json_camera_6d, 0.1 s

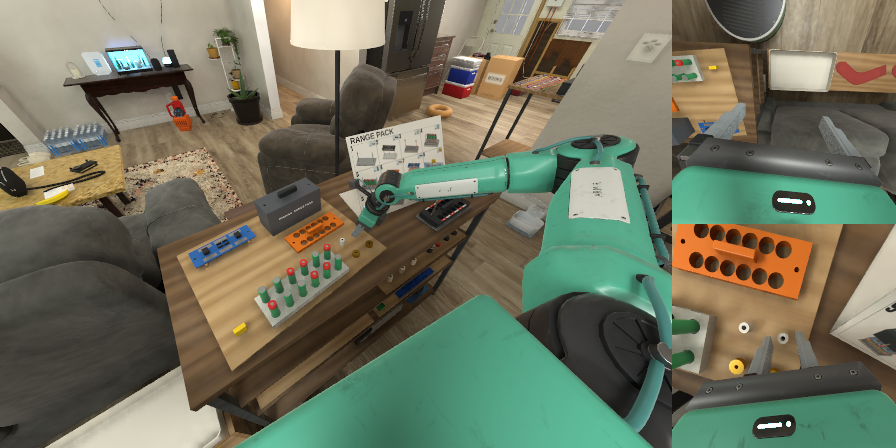R 72 18 772, -34 55 76, 41 -64 65, 34. L -473 115 212, 0 71 71, -89 33 -33, 110. Base. Head -28 45. Camera 599, 0 -71 -71
{"right": {"position": [0.072, 0.018, 0.772], "rotation": [-0.845, -0.534, 0.003, 0.408, -0.642, 0.649], "gripper": 0.034}, "left": {"position": [-0.473, 0.115, 0.212], "rotation": [0.463, 0.627, -0.627, -0.887, 0.328, -0.327], "gripper": 0.110}, "base": [0.000, 0.000, 0.000], "head": [-0.481, 0.785]}

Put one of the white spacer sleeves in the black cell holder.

{"right": {"position": [0.072, 0.025, 0.780], "rotation": [-0.845, -0.534, 0.003, 0.408, -0.642, 0.649], "gripper": 0.034}, "left": {"position": [-0.473, 0.116, 0.212], "rotation": [0.463, 0.628, -0.626, -0.887, 0.328, -0.326], "gripper": 0.110}, "base": [0.000, 0.000, 0.000], "head": [-0.479, 0.785]}
